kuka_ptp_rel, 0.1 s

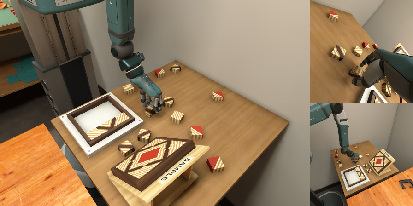R joints -2 67 118 -41 -3, 508 31 38, 0 -3 -100, 100 9 0, 27, tips 15 17 124, 15 76 125, 6 43 71. Torso joints 899. Base. Camera 913 -381 575, -51 54 -67, 73 68 0

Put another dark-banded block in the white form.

PTP_REL {A1 0.04, A2 0.25, A3 0.21, A4 -1.16, A5 0.03}
GRIP(28.2)
